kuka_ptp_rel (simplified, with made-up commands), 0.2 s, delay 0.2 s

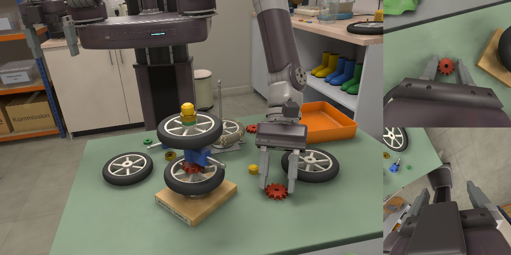R joints -7 6 17 124 0 33 7, 349 -156 261, 0 0 -100, 0 -100 0, 94. L joints 30 66 27 64 107 27 36, 586 382 22, 64 -14 -76, -22 -97 -1, 43. Torso joints 779. Camera 1057 308 394, -88 -16 -45, -13 99 -9

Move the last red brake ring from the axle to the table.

R: PTP_REL {A1 0.05, A2 -0.07, A3 0.00, A4 0.07, A5 0.02, A6 -0.02, A7 -0.06}
L: PTP_REL {A1 -0.05, A2 -0.66, A3 0.56, A4 0.27, A5 0.67, A6 0.03, A7 -0.76}
L: GRIP(57.7)
